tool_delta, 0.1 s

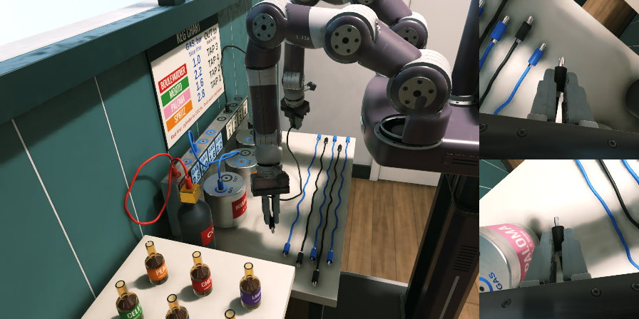R 175 611 1190, 11 93 35, 75 15 -64, 14. L 42 634 695, 0 95 -33, -99 -4 -12, 14. Base. Camera 740, -4 54 84, 100 7 0

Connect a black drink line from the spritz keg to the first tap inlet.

R481470463501477520486 L461494465507475483487 B500500500
